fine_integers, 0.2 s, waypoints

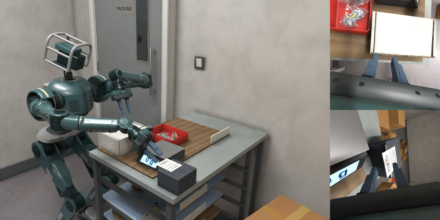R 789 -182 89, 89 -7 -46, 46 -3 89, 36. L 435 33 158, 45 -15 -88, -30 -95 1, 30. Base. Camera 1394 -1063 664, -51 79 -32, 84 55 2
78854,-18173,8857,15961,14809,9006,3615,43466,3296,15826,29390,-4462,7390,3003,0,0,0

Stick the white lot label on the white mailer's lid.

80778,-18568,8156,15951,14821,9008,3615,43503,3319,15783,29389,-4461,7385,3003,1,-1,0
